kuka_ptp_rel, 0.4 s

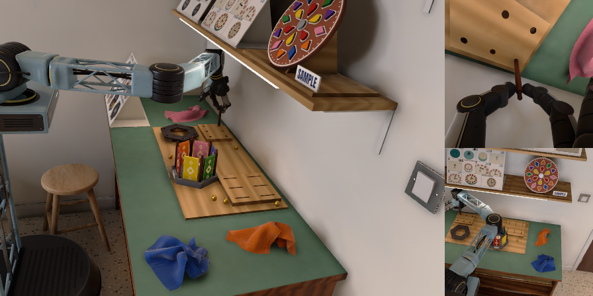R joints 19 90 90 79 81 -70 126, 894 321 125, 29 23 -93, -44 89 9, 9, tips 0 -17 176, 30 121 160, 0 15 178, -30 124 157. Torso joints 566. Base. Camera 356 -1284 748, 30 84 -45, 95 -28 12

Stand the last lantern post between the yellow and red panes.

PTP_REL {A1 0.12, A2 -1.20, A3 0.70, A4 0.14, A5 1.07, A6 -0.91, A7 -0.10}
GRIP(0.0)
SET_thumb({thumb_x 0.0, thumb_y 13.5, thumb_z -6.7})
SET_index({index_x 0.0, index_y -10.8, index_z 8.6})
SET_middle({middle_x 0.0, middle_y -21.7, middle_z -11.9})
SET_ring({ring_x 0.0, ring_y -7.7, ring_z 6.5})
